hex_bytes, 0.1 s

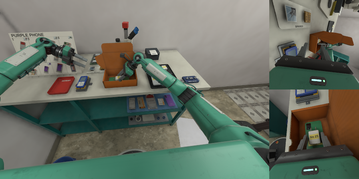R -114 432 507, -71 70 -8, -12 0 99, 47. L -347 339 552, 82 57 7, 57 -82 -2, 47. Base. Camera 465, 0 74 67, 100 0 0

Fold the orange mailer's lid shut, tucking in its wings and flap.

8027FF7A6800800800868800800800800800800924800800800
